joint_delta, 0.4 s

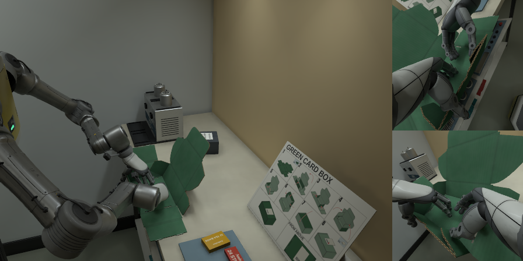R joints 37 49 -73 105 62 -17 56, 532 -60 866, -33 69 -64, 93 35 -10, 47, tips 13 19 134, 25 83 135, 7 82 135, -11 83 132. L joints 37 32 -71 113 24 -75 53, 495 30 849, -17 12 -98, -84 50 21, 100, tips 9 7 133, 25 -110 135, 6 -108 134, -12 -110 132. Torso joints 841. Base. Camera 376 -1119 1651, 29 85 -43, 95 -32 -1

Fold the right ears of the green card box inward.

R466497537501454492529506t499496500i500502500m500502500r500502500 L507495499480531499489504t500500500i500501500m500477497r500500500 T499 B500500500
